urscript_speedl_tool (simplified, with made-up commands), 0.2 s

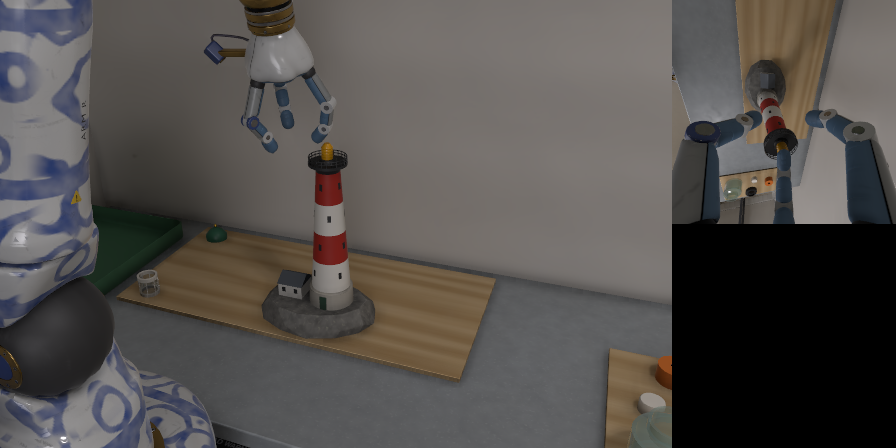R -67 266 841, 10 97 21, 73 -22 65, 57, tips 0 -36 146, 31 18 147, -31 18 146. Base. Camera 571, -1 44 90, 100 2 0

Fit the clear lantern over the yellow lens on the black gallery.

speedl(in_tool([0.141, -0.129, 0.114, -0.35, 0.25, -0.25]), a=5)
rq_move(153)
set_thumb([0.000, 0.000, 0.000])
set_index([0.000, 0.000, 0.000])
set_middle([0.000, 0.000, 0.000])
set_base([0.000, 0.000, 0.00])
